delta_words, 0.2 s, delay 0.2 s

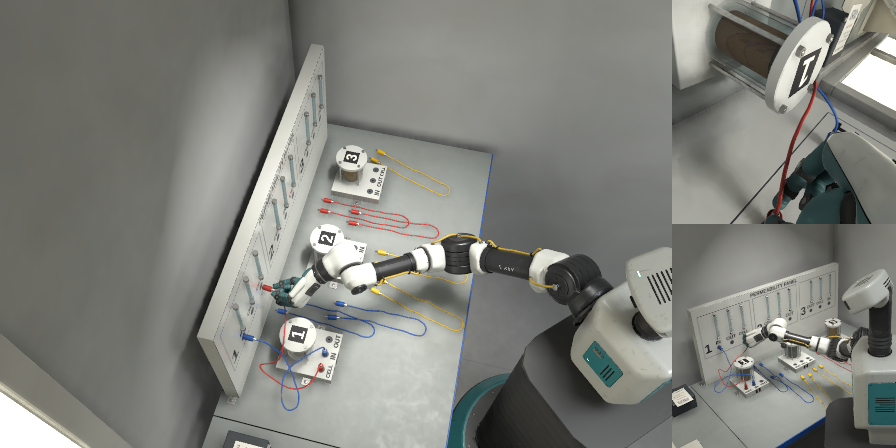R -183 1577 780, -88 37 31, -21 29 -93, 0, tips 15 36 123, 16 57 125, 6 44 74, -10 40 65, -21 39 59. Base. Camera 1762, -1 85 53, 100 1 0

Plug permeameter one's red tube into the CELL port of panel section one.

R left 4 up 4 away 4 tipaway 0t501506499i501494498m500500494r500500496l501501496 B500500500
